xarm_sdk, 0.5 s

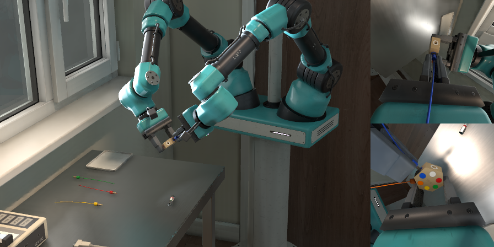R 686 -8 896, -2 63 -77, 87 -38 -33, 45. L 683 43 935, 1 -76 -65, 5 -65 76, 8. Camera 2128 1088 1611, -77 -55 -34, -57 82 -2
right.set_servo_cartesian([686.2, -7.9, 896.0, -157.0, -32.9, 53.6])
right.set_gripper_position(403)
left.set_servo_cartesian([683.4, 42.9, 935.2, 130.3, 1.6, 2.4])
left.set_gripper_position(74)

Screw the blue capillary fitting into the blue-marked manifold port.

right.set_servo_cartesian([686.2, -7.9, 897.0, -156.8, -33.1, 53.5])
right.set_gripper_position(313)
left.set_servo_cartesian([685.7, 46.2, 928.9, 134.5, -22.1, -19.3])
left.set_gripper_position(1)
